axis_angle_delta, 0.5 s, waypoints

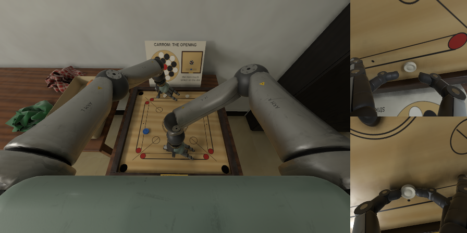R 320 -3 0, 0 0 -100, -18 -98 0, 26, tips 0 -23 128, 23 100 132, 0 21 129, -23 100 132. L 751 77 27, 27 -9 -96, 35 94 1, 37, tips 0 28 129, 23 -99 133, 0 -27 131, -23 -101 130. Base. Head 0 57. Camera 126 0 682, 54 0 -84, 0 -100 0

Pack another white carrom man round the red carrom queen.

right position: 0.8 0.0 2.9; rotation: 0.98 -0.20 0.03 0.3; gripper: 1.0; thumb: 0.0 0.6 -0.1; index: 0.0 -1.1 0.9; middle: 0.0 -0.7 -0.2; ring: 0.0 -1.1 0.8
left position: 0.0 0.0 0.0; gripper: 3.7; thumb: 0.0 0.0 0.0; index: 0.0 -0.4 -0.4; middle: 0.0 0.0 0.0; ring: 0.0 -0.1 -0.2
base: 0.0 0.0 0.1
